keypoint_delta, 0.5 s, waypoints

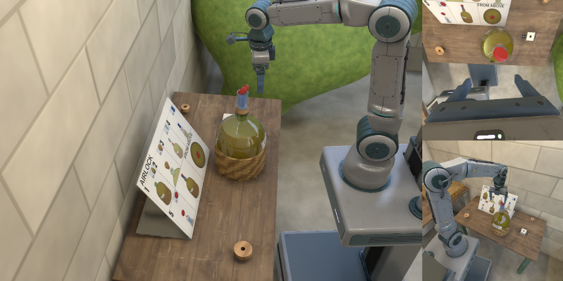R 137 826 1123, 4 100 0, 2 0 100, 98. Base. Camera 1952, -1 70 72, 100 2 0

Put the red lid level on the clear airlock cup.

R439520529535490499588489463 B500500500
